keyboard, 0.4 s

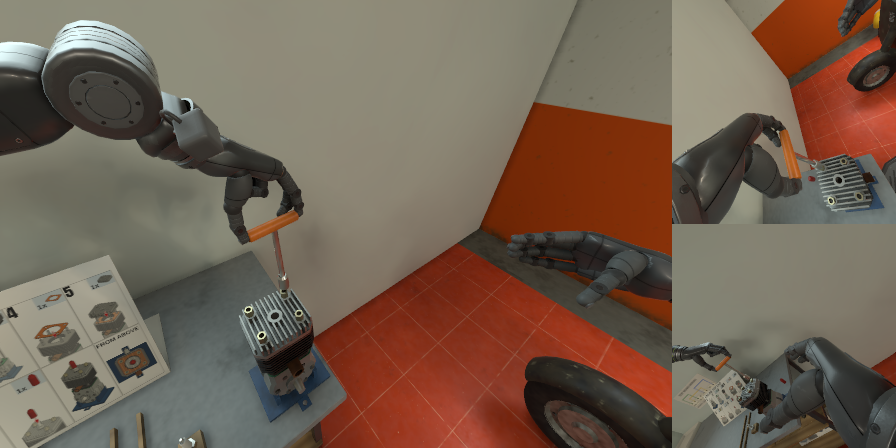R 303 269 252, -97 17 -14, -14 6 99, 96, tips 15 -12 123, 21 106 124, 4 106 125, -13 107 122, -28 104 102. L -103 228 304, 0 100 0, -67 0 -74, 67, tips 15 -7 125, 24 -100 125, 6 -79 125, -10 -42 56, -22 -42 51. Base. Camera 639, 0 61 80, 100 0 0

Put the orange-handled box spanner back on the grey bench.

L> a50 r6 w41 i7 e5 j6 x15 index 0 1 0 middle 0 0 -1
